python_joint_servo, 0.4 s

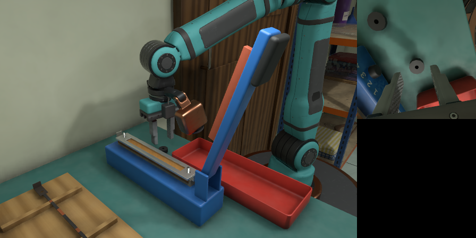R joints 11 -1 114 0 67 -100, 611 -111 54, 0 0 -100, -100 2 0, 42. Camera 990 464 442, -54 -72 -43, -80 61 0
arm.servo_j([0.199, -0.012, 1.991, -0.003, 1.164, -1.744])
arm.gripper.move(0.042)

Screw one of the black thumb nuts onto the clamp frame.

arm.servo_j([0.198, 0.007, 2.034, -0.003, 1.101, -1.743])
